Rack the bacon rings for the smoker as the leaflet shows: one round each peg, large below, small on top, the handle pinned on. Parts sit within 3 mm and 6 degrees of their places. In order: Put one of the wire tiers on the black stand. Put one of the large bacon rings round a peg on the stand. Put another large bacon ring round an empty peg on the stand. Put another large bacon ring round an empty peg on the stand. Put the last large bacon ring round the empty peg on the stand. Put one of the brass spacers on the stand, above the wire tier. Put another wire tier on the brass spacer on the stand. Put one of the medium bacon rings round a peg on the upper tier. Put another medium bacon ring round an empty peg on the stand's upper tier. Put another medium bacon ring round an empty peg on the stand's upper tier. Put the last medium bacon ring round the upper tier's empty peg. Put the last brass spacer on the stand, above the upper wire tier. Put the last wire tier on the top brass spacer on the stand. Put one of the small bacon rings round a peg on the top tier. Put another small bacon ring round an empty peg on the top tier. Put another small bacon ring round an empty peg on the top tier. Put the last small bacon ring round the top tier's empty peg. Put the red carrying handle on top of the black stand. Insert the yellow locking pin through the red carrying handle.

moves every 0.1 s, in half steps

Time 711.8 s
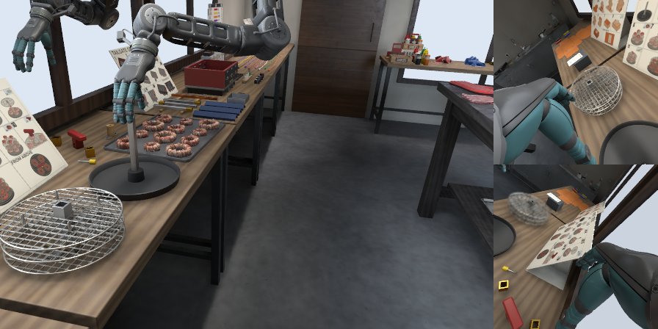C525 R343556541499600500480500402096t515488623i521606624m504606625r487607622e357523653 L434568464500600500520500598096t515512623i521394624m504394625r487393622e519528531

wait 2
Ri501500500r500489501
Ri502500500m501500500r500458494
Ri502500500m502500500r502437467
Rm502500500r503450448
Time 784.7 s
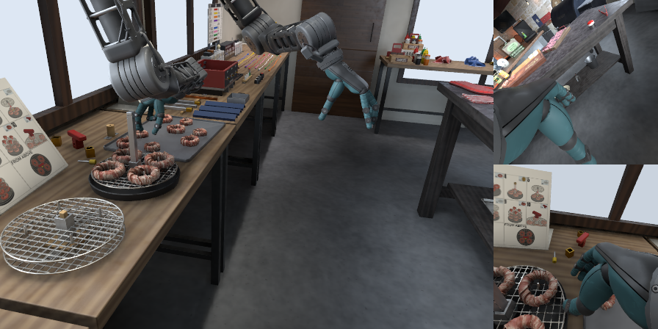C525 R426600521478590462413500550044t515517624i524576625m506576625r490540566e446541444 L565568465500600500407500537096t515512623i521394624m504394625r487393622e515528561

R409524533488536508500
R409524533491536508500
R409524533491536508500
R409524533489536509500
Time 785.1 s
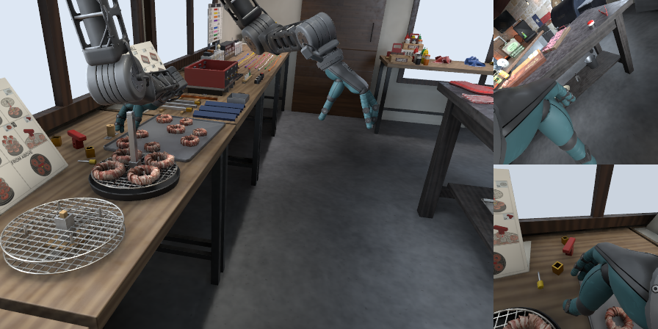C525 R407604528463585463429500570044t515517624i524576625m506576625r490540566e433545445 L565568465500600500407500537096t515512623i521394624m504394625r487393622e515528562

R411524532490534511500
R413528531493534512500
R420534528495532510500
R445542519495522508500
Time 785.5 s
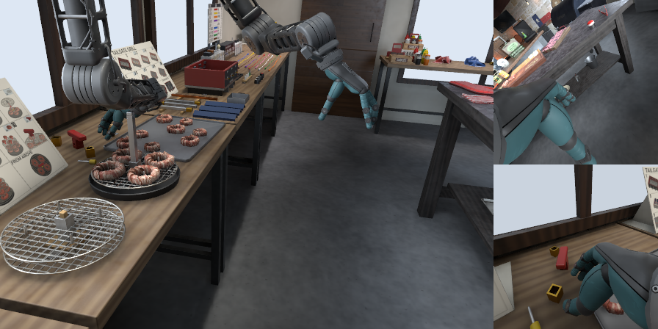C525 R389611534449580468447500585044t515517624i524576625m506576625r490540566e420546446 L565568465500600500407500537096t515512623i521394624m504394625r487393622e515528562

R475544509498512504500
R495530503
hold
R499500506500500500500 L498500504
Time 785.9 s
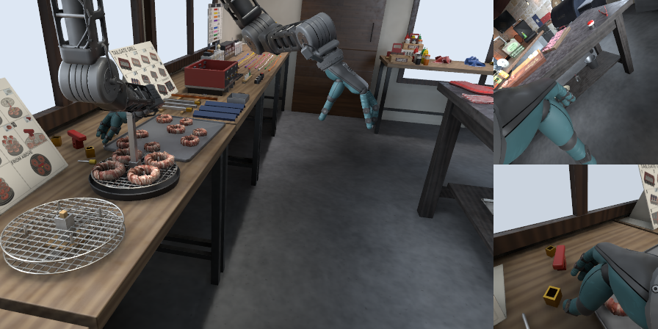C525 R387614535448580470449499586044t515517624i524576625m506576625r490540566e418546448 L565568465500600500407500537096t515512623i521394624m504394625r487393622e515528561

L499498503
L500498504
R500500500
hold
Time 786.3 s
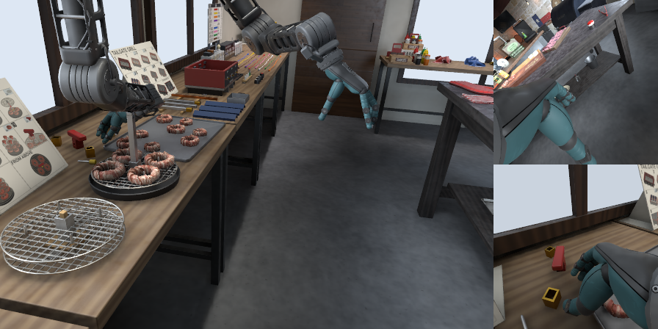C525 R387614536447580470449499586044t515517624i524576625m506576625r490540566e418546449 L565568465500600500407500537096t515512623i521394624m504394625r487393622e515528561

R500496504500500500500
R499490506
R498484508
R496484505
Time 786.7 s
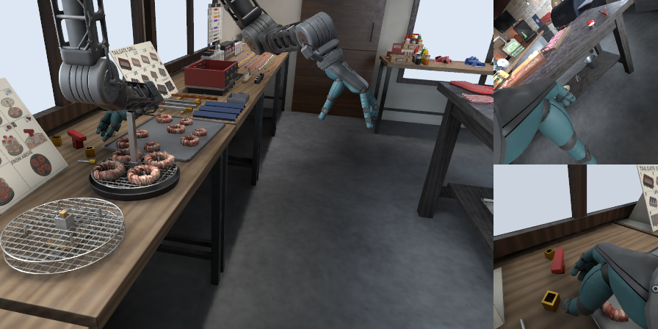C525 R387612537447580470449499586044t515517624i524576625m506576625r490540566e418546449 L565567465500600500407500537096t515512623i521394624m504394625r487393622e515528562

hold
R500498500
hold
hold
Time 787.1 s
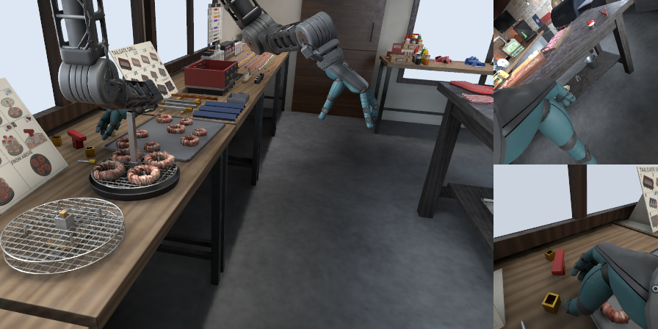C525 R387611537447580470449499586044t515517624i524576625m506576625r490540566e418546449 L565567465500600500407500537096t515512623i521394624m504394625r487393622e515528561

R500480500
R500458500
R499436498
R499430498
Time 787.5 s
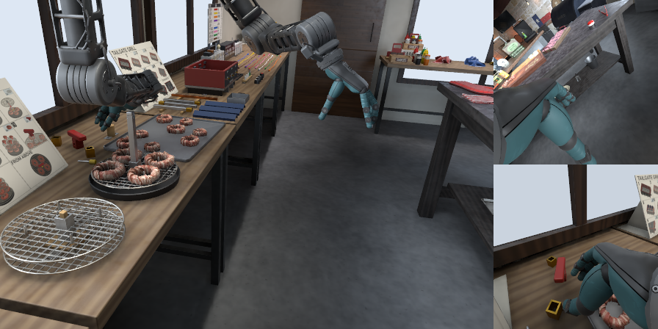C525 R387601537448580470449499586044t515517624i524576625m506576625r490540566e418546446 L565567465500600500407500537096t515512623i521394624m504394625r487393622e515528562

R499438498
R500456500
R500476500
hold
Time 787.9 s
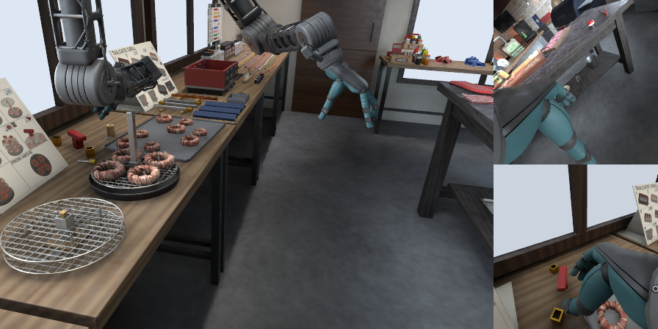C525 R387593537448580470449499586044t515517624i524576625m506576625r490540566e418546444 L565567465500600500407500537096t515512623i521394624m504394625r487393622e515528562

hold
hold
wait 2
B500501495
B500501485
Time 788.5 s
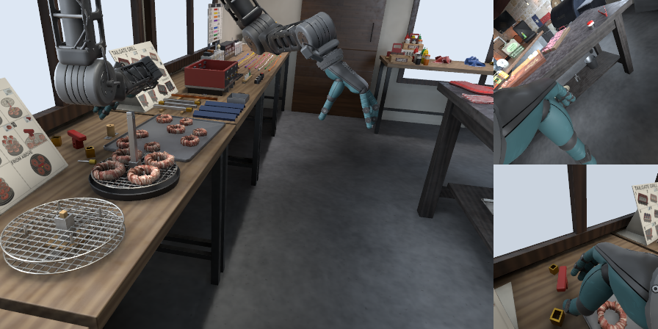C525 R387593538447580470450499587044t515517624i524576625m506576625r490540566e417546445 L565567464500600500408500538096t515512623i521394624m504394625r487393622e515528561

B499502473
B499503462
B499505452
B499506444
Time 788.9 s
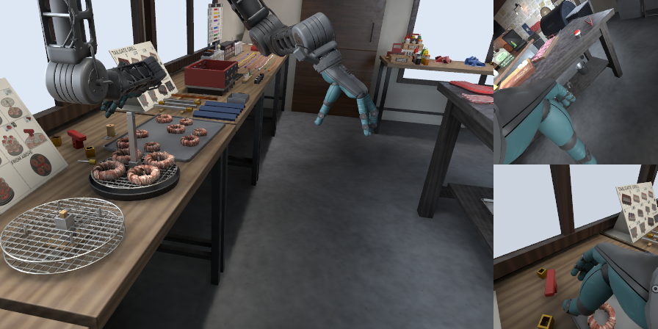C525 R391594544444580477460499592044t515517624i524576625m506576625r490540566e411546448 L560567451500600500413500549096t515512623i521394624m504394625r487393622e520528554

B498506436
B498506429
B497507423
B496508419
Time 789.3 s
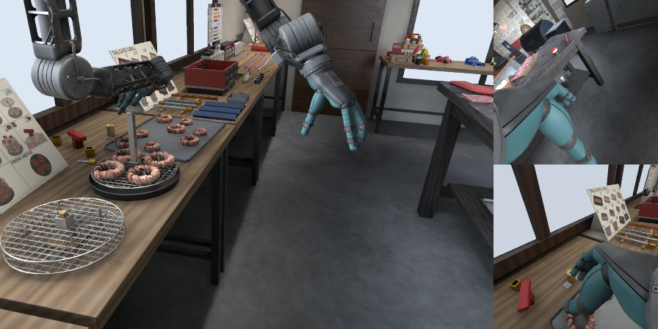C525 R400594554440580489480499598044t515517624i524576625m506576625r490540566e400546456 L545567428500600500424500565096t515512623i521394624m504394625r487393622e528528538

B496508417
B496507416
B495507417
B495506420
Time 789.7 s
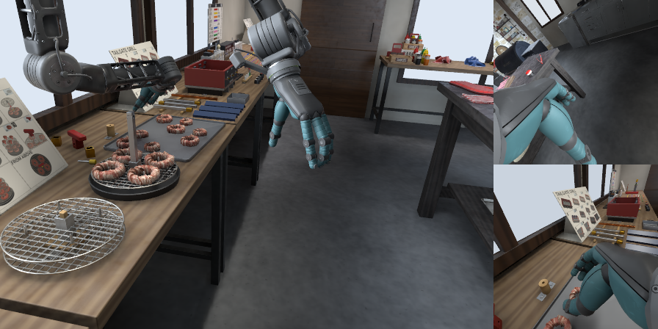C525 R411594564439579503504499600044t515517624i524576625m506576625r490540566e389546468 L522567407500600501442500582096t515512623i521394624m504394625r487393622e532528518

B495506424
B495505429
B495504436
B496503444
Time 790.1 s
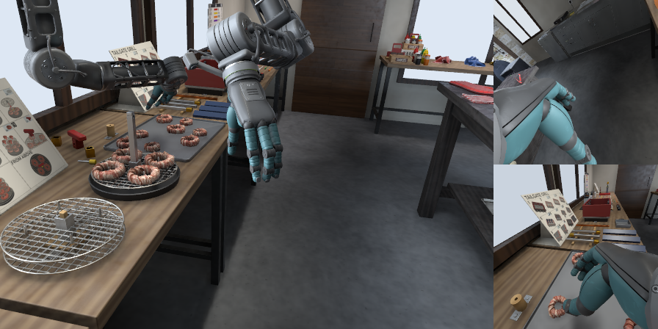C525 R422593571441579515524499597044t515517624i524576625m506576625r490540566e380546481 L500567395500600501459500591096t515512623i521394624m504394625r487393622e531528500

B497503453
B497502463
B498501474
B499501485
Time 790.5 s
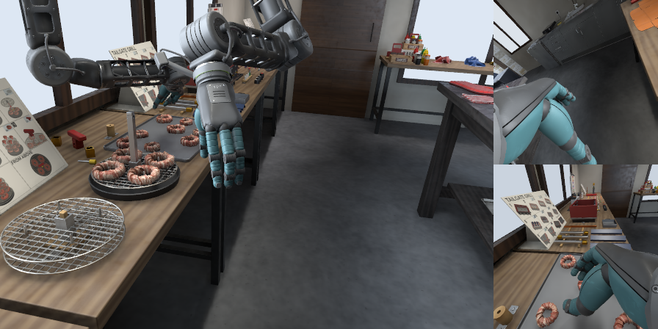C525 R427593573443580521533499594044t515517624i524576625m506576625r490540566e377546489 L488568390500600500469500595096t515512623i521394624m504394625r487393622e529528491

hold
hold
hold
hold
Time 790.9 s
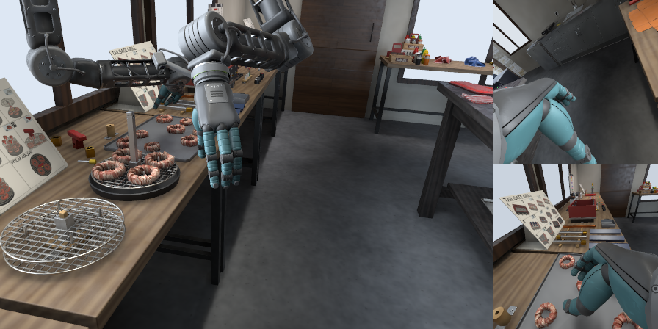C525 R428594573443580521533499594044t515517624i524576625m506576625r490540566e377546490 L488567390500600500469500595096t515512623i521394624m504394625r487393622e529528490

hold
hold
R488506489500492500500
R475514476500484500500
R461524461500476500500
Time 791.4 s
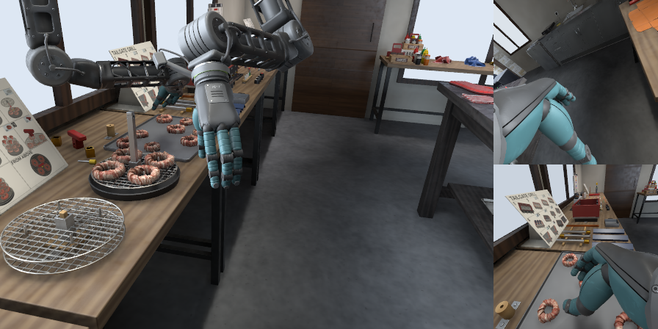C525 R426595570442580518529499596044t515517624i524576625m506576625r490540566e377546488 L488567390500600500469500595096t515512623i521394624m504394625r487393622e529528490

R451530453500470500500
R447532448500464500500
R445532448498464501500
R446532449498464501500
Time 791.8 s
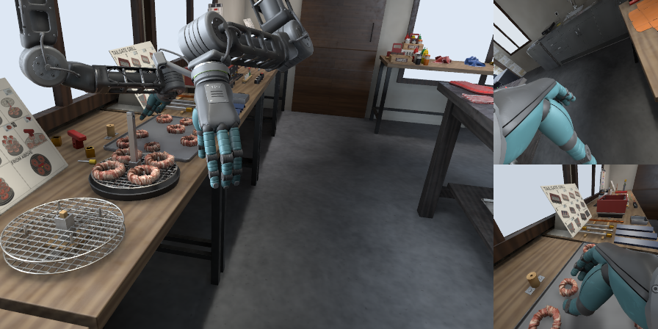C525 R415601560440580504506499600044t515517624i524576625m506576625r490540566e376546482 L488567390500600500469500595096t515512623i521394624m504394625r487393622e529528490

R443532449498466501500
R446532447500464500500
R445532448500464500500
R445532448500464500500
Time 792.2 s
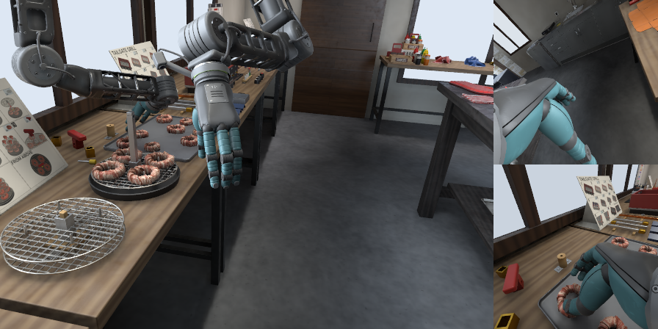C525 R403607548441580489480499598044t515517624i524576625m506576625r490540566e376545476 L488567390500600500469500595096t515512623i521394624m504394625r487393622e529528490

R443532449498466501500
R446532449497466499500
R451528453499468498500
R459522462500474500500
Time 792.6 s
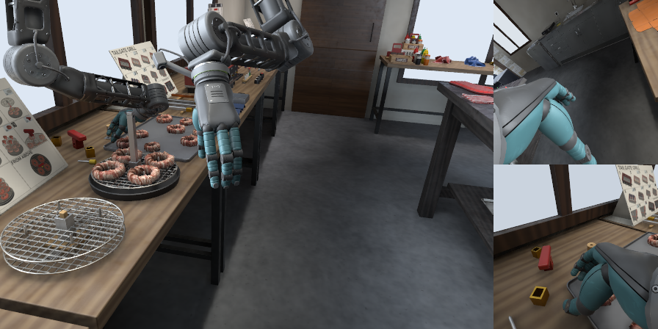C525 R392614537445580474457500591044t515517624i524576625m506576625r490540566e374544471 L488567390500600500469500595096t515512623i521394624m504394625r487393622e529528490

R471516474500482500500
R486508485
R495502496
hold
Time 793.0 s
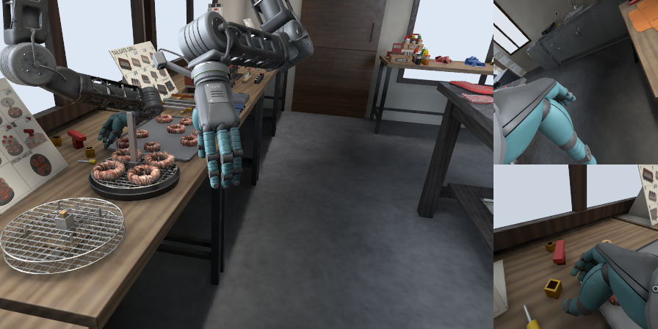C525 R388616533448580470450500587044t515517624i524576625m506576625r490540566e373543470 L488567390500600500469500595096t515512623i521394624m504394625r487393622e529528490

hold
hold
R502494503
R504480514502500499500e508500497
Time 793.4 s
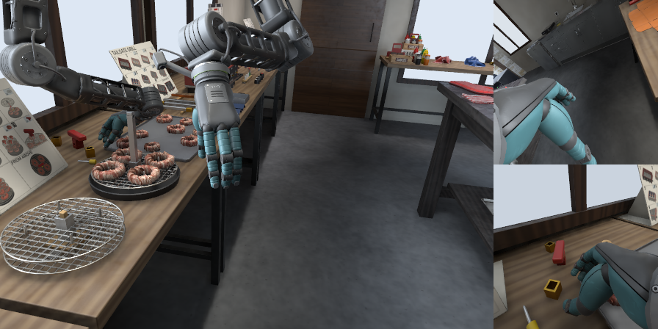C525 R389615534448580470450500587044t515517624i524576625m506576625r490540566e374543470 L488567390500600500469500595096t515512623i521394624m504394625r487393622e529528490

R509460528503500498500e513498494
R508438538505500497500e515498493
R503418548507500496500e513498491
R495398551508500497500e517498489
